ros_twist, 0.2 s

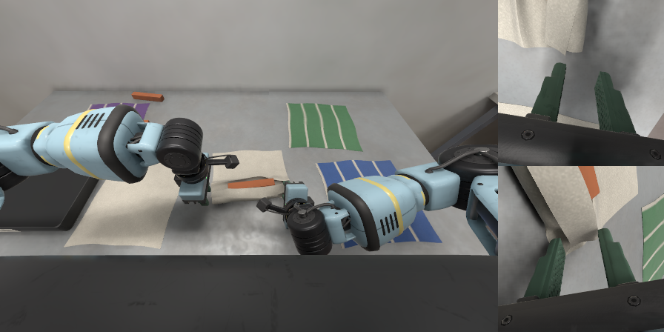R 425 -116 831, 76 0 -65, 65 0 76, 34. L 389 119 875, 1 0 -100, -100 0 -1, 31. Base. Head 0 55. Camera 181 0 1312, 57 0 -82, 0 -100 0

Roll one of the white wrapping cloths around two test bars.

right_twist: {linear: {x: -0.036, y: 0.004, z: 0.002}, angular: {x: 0.00, y: 0.00, z: 0.00}}
right_gripper: {position: 0.034}
left_twist: {linear: {x: 0.000, y: 0.000, z: 0.000}, angular: {x: 0.00, y: 0.00, z: 0.00}}
left_gripper: {position: 0.031}
cmd_vel: {linear: {x: 0.000, y: 0.000}, angular: {z: 0.00}}
head: {pan: 0.00, tilt: 0.00}
